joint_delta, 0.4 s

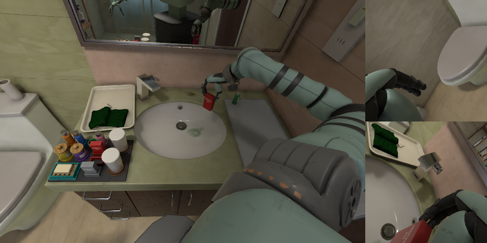R joints -32 73 40 115 100 -71 23, 343 -514 200, 0 -1 -100, 100 6 0, 36, tips 13 14 104, 18 62 105, 4 62 105. L joints 119 77 -146 135 -164 69 -67, 399 327 138, 0 0 -100, -87 -50 0, 81, tips 13 10 103, 18 -89 104, 3 -90 105. Torso joints 276. Base. Head -46 45. Camera 95 -60 601, 42 -51 -75, -72 -69 7

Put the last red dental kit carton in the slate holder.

R642611319562456567592485t500507499i500496499m500498500 L502502499501501500499500 B500500500
